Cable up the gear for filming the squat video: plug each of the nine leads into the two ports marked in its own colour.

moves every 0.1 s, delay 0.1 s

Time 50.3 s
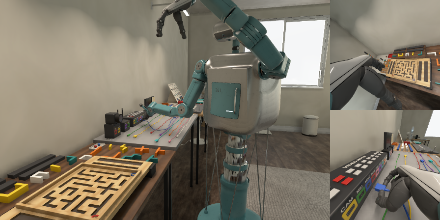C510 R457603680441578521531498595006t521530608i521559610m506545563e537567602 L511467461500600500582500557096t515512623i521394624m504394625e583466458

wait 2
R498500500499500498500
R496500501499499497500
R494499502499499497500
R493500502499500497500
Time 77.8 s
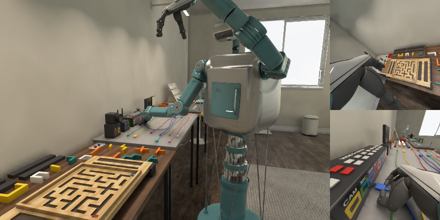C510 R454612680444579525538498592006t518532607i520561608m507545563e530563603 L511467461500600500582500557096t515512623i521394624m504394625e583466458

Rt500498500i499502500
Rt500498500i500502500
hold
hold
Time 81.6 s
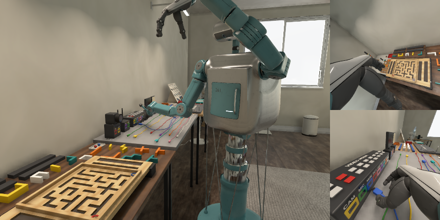C510 R456603680441579518528498596046t516507626i514592626m506543574e535566601 L511467461500600500582500557096t515512623i521394624m504394625e583466458

Rt499482498
Rt499491498i501504499
hold
hold
Rt500507501i500497501
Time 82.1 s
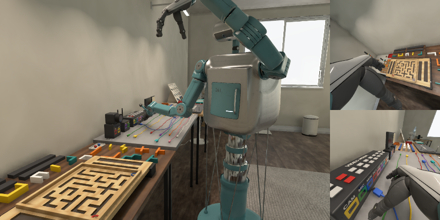C510 R456603680441579518528498596071t515488623i515605624m506543574e535566601 L511467461500600500582500557096t515512623i521394624m504394625e583466458

Rt500513501i500492501
Rt500515501i500489501
Rt500512500i500488500
Rt500512500i500487500
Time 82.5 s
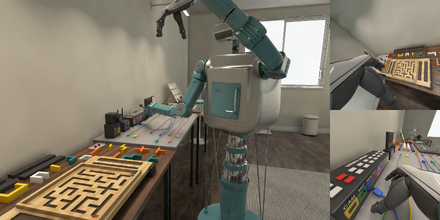C510 R456603680441579518528498596047t515505624i515591625m506543574e535566601 L511467461500600500582500557096t515512623i521394624m504394625e583466458

Rt500513500i500487500
Rt500513500i500487500
Rt500511500i500488500
Rt500509500i500489500
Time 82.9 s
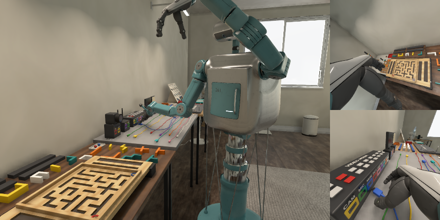C510 R456603680441579518528498596024t515520625i515575625m506543574e535566601 L511467461500600500582500557096t515512623i521394624m504394625e583466458

Rt500503499i500495499
Rt502517496i502482496m501500498
Rt500502500i499498500m500500501
Rt501508499i501492499m501500500
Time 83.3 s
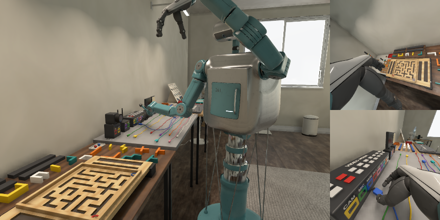C510 R456603680441579518528498596008t516531623i516563623m506543573e535566601 L511467461500600500582500557096t515512623i521394624m504394625e583466458

Rt501519494i502482494m500500498
Rt499495501i499504501m500500501
hold
hold
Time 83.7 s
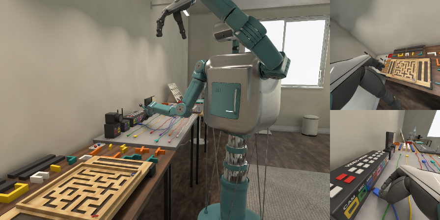C510 R456603680441579518528498596008t515530623i516564624m506543574e535566601 L511467461500600500582500557096t515512623i521394624m504394625e583466458

Rt500494501
hold
hold
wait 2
R499500500500502500500
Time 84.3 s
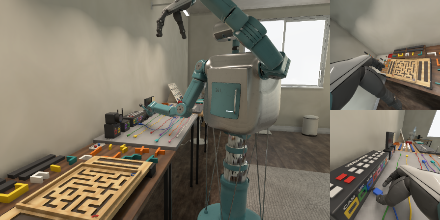C510 R456603680441579518528498596017t515524624i515568625m506543575e535566601 L511467461500600500582500557096t515512623i521394624m504394625e583466458

R498501500500506500500
R497503500499511499500
R496505500498514499500
R496505501498513500500
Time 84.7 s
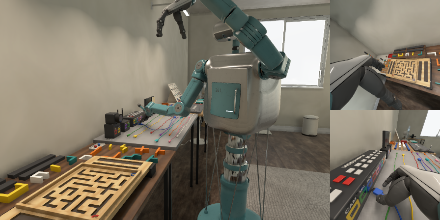C510 R455604680445580525541499591017t515524624i515569625m506543575e529563599 L511467461500600500582500557096t515512623i521394624m504394625e583466458

R497506500499510500500
R498507500
R499508500500502499500
R500506500
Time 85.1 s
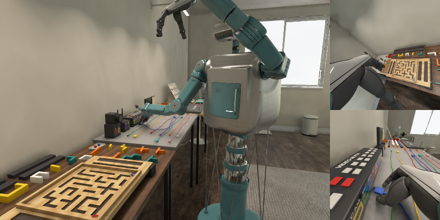C510 R455608680448580530550500587017t515524624i515569625m506543575e526561601 L511467461500600500582500557096t515512623i521394624m504394625e583466458

R500504500500500500500
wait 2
Ri500501500
hold
Rt499503500i500498500
Rt499505500i500496500
hold
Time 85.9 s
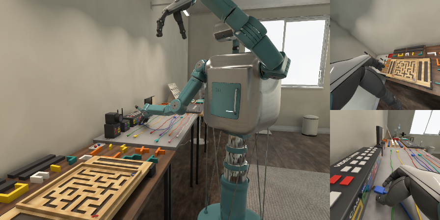C510 R455608680448580530549500587016t516525624i515568625m506543575e526561601 L511467461500600500582500557096t515512623i521394624m504394625e583466458

Rt499505500i500496500
Rt499505500i500496500
Ri500496500
Rt499505500i500495500
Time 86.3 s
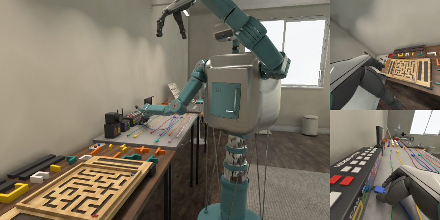C510 R455608680448580530550500587009t517530625i516564625m506543575e526561601 L511467461500600500582500557096t515512623i521394624m504394625e583466458

Rt498505500i500495500
Rt499502499i500498499
Rt500516494i502484494m500500498
Rt502531486i505470486m500500497
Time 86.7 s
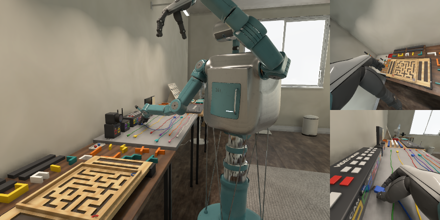C510 R455608680448580530550500587006t517532625i515561625m506543574e526561601 L511467461500600500582500557096t515512623i521394624m504394625e583466458

Rt504540479i508463479m500500497
Rm500500497
R501500500i507462478m500500497
R503498499m500500497
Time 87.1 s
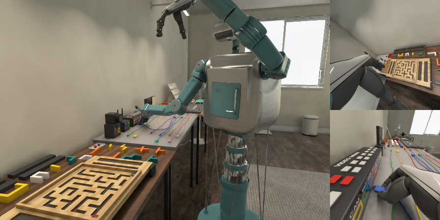C510 R455608680448580530549500587003t517534624i516561625m506544570e526561601 L511467461500600500582500557096t515512623i521394624m504394625e583466458

R505494499500497500500t503535482i507464480m500500497
R506489499500493500500t502529487i505470486m500500497
R506486500500488500500t501522492i504477491m500500497
R504484501500485500500t501517494i503481493m500500497
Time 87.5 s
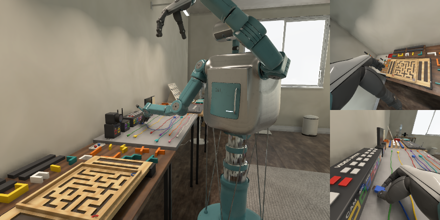C510 R457604680445580524541500591004t516534624i518562626m507544566e530563599 L511467461500600500582500557096t515512623i521394624m504394625e583466458

R503487501500486500500m500500497
R502490501500490500500t503518494
R502495500500495500500
Rt504518494m500501499
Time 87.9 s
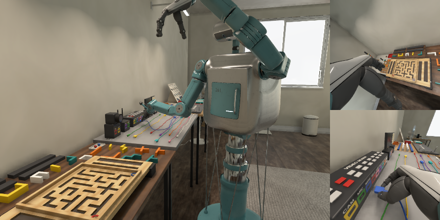C510 R458600680442580516527500596004t515533624i518561625m507544564e534566600 L511467461500600500582500557096t515512623i521394624m504394625e583466458

hold
hold
hold
R498500500499502500500
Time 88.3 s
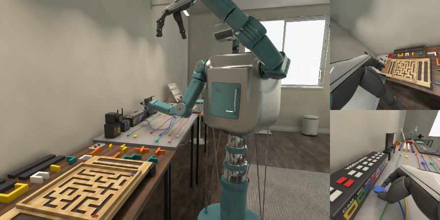C510 R458600680442580516527500596005t516533624i517561625m507545563e534566600 L511467461500600500582500557096t515512623i521394624m504394625e583466458

R496499500498505501500
R494499500498508501500t504518494i501481493
R493500501498508501500
R494500501498506500500
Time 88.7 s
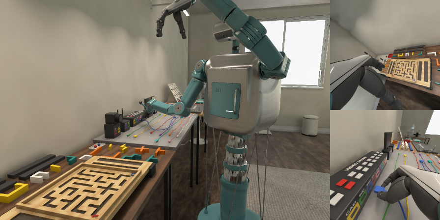C510 R456599680443580519535503593005t518533624i515561625m507545563e529563599 L511467461500600500582500557096t515512623i521394624m504394625e583466458

R495500501499503500500
R495500501
R495500502
R496499501
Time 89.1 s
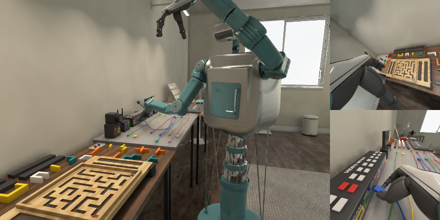C510 R454600680444580520538504592005t518533624i515561625m507545563e527562600 L511467461500600500582500557096t515512623i521394624m504394625e583466458

R495499501t501523491i504478491
Rt502527489i505474489
Rt503530487i506471486
Rt504534484i507467483
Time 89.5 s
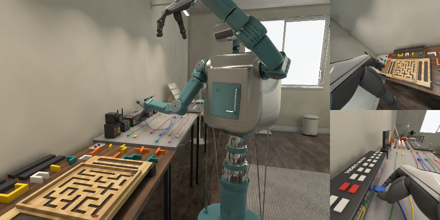C510 R454599680444580520538504592004t517533624i515561625m507545563e527561600 L511467461500600500582500557096t515512623i521394624m504394625e583466458

Rt505537481i508464480
Rt505538480i508463479
Ri508463478
hold
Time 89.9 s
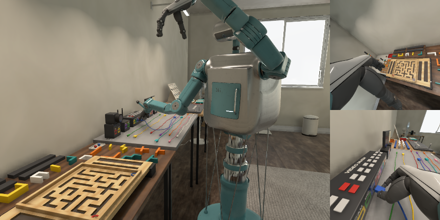C510 R454599680444580520538504592004t517534624i515561625m507545563e526561600 L511467461500600500582500557096t515512623i521394624m504394625e583466458

hold
R498500501t506543474i510458472
R499500500t506545473i510456471
R502501499t506545472
R505500498t506544473i511455470
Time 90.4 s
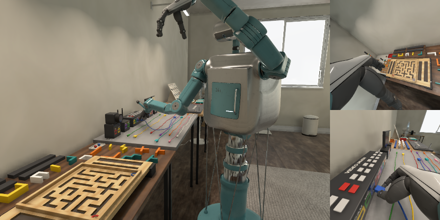C510 R454599680443580520538504592003t518535624i515562625m507545563e527562599 L511467461500600500582500557096t515512623i521394624m504394625e583466458

R506500498t504541476i510457472
R504500498t502535482i508461478m500501499
Rt501529487i507467484m500501498
Rt500522491i505474489
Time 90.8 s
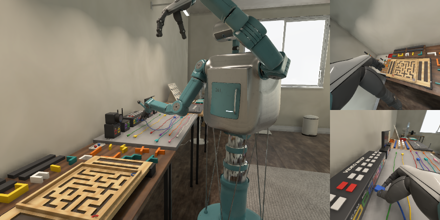C510 R456599679443580520538504592004t519535624i515561625m507545562e528562598 L511467461500600500582500557096t515512623i521394624m504394625e583466458

Rt499520492i504476490
Rt500521492m500500501
hold
Rt507520492i492478489
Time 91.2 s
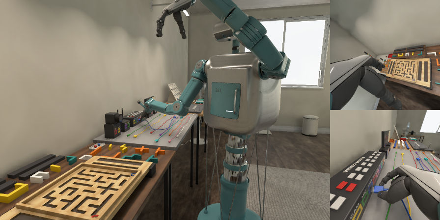C510 R456599679443580520538504592000t510537623i531556625m507546562e528562598 L511467461500600500582500557096t515512623i521394624m504394625e583466458

Rt512519493i490479490
Rt515519493i494477489
Rt513524491i504479491
Rt504525491i503480492
